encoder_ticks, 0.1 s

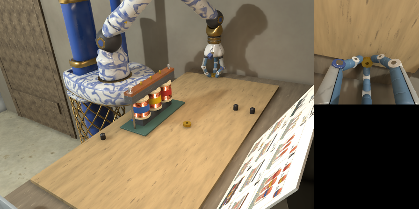R joints -13 43 47 104 -40 51 -95, 370 342 26, 0 0 -100, -99 11 0, 23, tips 0 -18 147, 18 10 146, -17 10 146. Torso joints 532. Base. Camera 1045 -654 498, -66 60 -46, 70 71 -9
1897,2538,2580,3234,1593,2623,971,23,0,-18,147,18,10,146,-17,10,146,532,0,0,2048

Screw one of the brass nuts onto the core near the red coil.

1899,2539,2581,3234,1596,2625,968,6,0,0,137,-6,-3,131,7,-4,131,532,0,0,2048
